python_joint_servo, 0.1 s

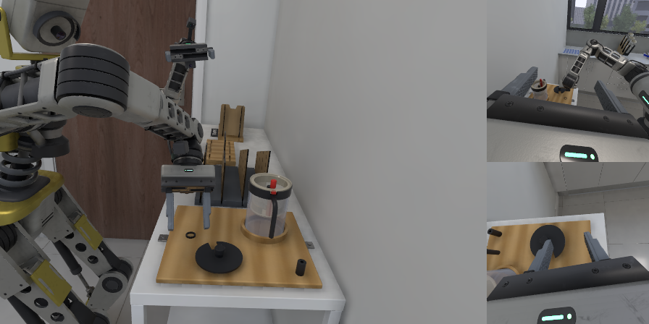R joints 112 29 -124 109 -98 102 154, 430 -258 70, 12 -68 -72, -98 -18 0, 60. L joints 55 43 -9 117 -64 67 -25, 384 112 379, 17 -98 -7, -98 -15 -16, 110. Torso joints 357. Base. Camera 475 -791 411, 9 93 -35, 99 -6 10
right.servo_j([1.954, 0.511, -2.169, 1.903, -1.712, 1.782, 2.681])
right.gripper.move(0.060)
left.servo_j([0.954, 0.745, -0.152, 2.034, -1.112, 1.171, -0.431])
left.gripper.move(0.110)
torso.move(0.357)
base.move(0.000, 0.000, 0.000)

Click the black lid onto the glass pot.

right.servo_j([1.963, 0.507, -2.162, 1.885, -1.704, 1.788, 2.661])
